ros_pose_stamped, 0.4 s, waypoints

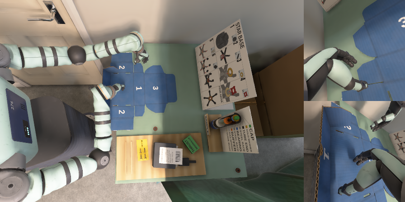R 455 84 32, -11 -6 -99, 86 50 -13, 70, tips 13 -2 104, 18 81 105, 4 81 105. L 641 220 52, -38 -6 -92, -91 -14 38, 50, tips 13 -8 104, 18 -71 105, 4 -70 106. Base. Camera 493 -245 930, 15 24 -96, 94 -33 7
right_pose: {position: {x: 0.4551, y: 0.0838, z: 0.0317}, orientation: {x: -0.498, y: -0.865, z: 0.056, w: 0.033}}
right_gripper: {position: 0.0703}
right_thumb: {thumb_x: 0.0128, thumb_y: -0.0019, thumb_z: 0.1044}
right_index: {index_x: 0.0180, index_y: 0.0808, index_z: 0.1051}
right_middle: {middle_x: 0.0037, middle_y: 0.0812, middle_z: 0.1048}
left_pose: {position: {x: 0.6405, y: 0.2202, z: 0.0520}, orientation: {x: 0.745, y: -0.638, z: -0.125, w: 0.150}}
left_gripper: {position: 0.0500}
left_thumb: {thumb_x: 0.0126, thumb_y: -0.0077, thumb_z: 0.1044}
left_index: {index_x: 0.0177, index_y: -0.0705, index_z: 0.1052}
left_middle: {middle_x: 0.0039, middle_y: -0.0700, middle_z: 0.1058}
base: {forward: 0.0000, left: 0.0000, turn_left: 0.000}

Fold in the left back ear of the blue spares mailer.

right_pose: {position: {x: 0.4505, y: 0.0836, z: 0.0112}, orientation: {x: -0.513, y: -0.858, z: -0.001, w: -0.013}}
right_gripper: {position: 0.0705}
right_thumb: {thumb_x: 0.0128, thumb_y: -0.0016, thumb_z: 0.1043}
right_index: {index_x: 0.0175, index_y: 0.0812, index_z: 0.1049}
right_middle: {middle_x: 0.0037, middle_y: 0.0808, middle_z: 0.1048}
left_pose: {position: {x: 0.6443, y: 0.2212, z: 0.0230}, orientation: {x: 0.752, y: -0.626, z: -0.134, w: 0.159}}
left_gripper: {position: 0.0505}
left_thumb: {thumb_x: 0.0127, thumb_y: -0.0082, thumb_z: 0.1043}
left_index: {index_x: 0.0176, index_y: -0.0698, index_z: 0.1052}
left_middle: {middle_x: 0.0034, middle_y: -0.0697, middle_z: 0.1055}
base: {forward: 0.0000, left: 0.0000, turn_left: 0.001}
